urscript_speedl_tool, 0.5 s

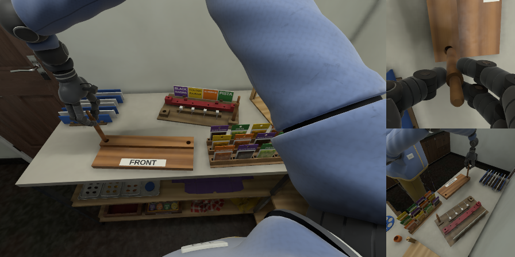R -412 450 471, 0 100 -3, -18 -3 -98, 6, tips 0 -15 176, 15 16 178, -15 12 177. Base. Camera 635, 0 74 68, 100 0 0

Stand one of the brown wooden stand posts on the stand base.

speedl(in_tool([-0.004, -0.006, 0.030, 0.00, 0.02, 0.00]), a=5)
rq_move(255)
set_thumb([0.000, 0.002, -0.002])
set_index([0.000, -0.003, 0.000])
set_middle([0.000, -0.002, -0.001])
set_base([0.000, 0.000, 0.000])
